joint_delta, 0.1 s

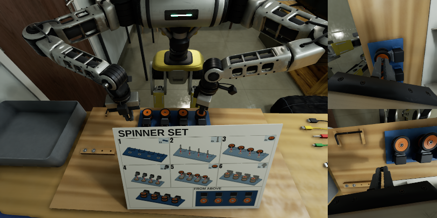R joints 85 55 -100 121 81 -81 -121, 362 -202 106, -1 -1 -100, -15 99 0, 9. L joints 88 35 -110 127 -104 74 -17, 301 98 82, 0 -1 -100, 93 -37 0, 8. Torso joints 412. Base. Camera 701 -24 593, -62 -6 -78, -5 100 -4

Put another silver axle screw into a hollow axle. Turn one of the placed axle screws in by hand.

R504472496551496492348491 L527491471497513475203498 B500500500
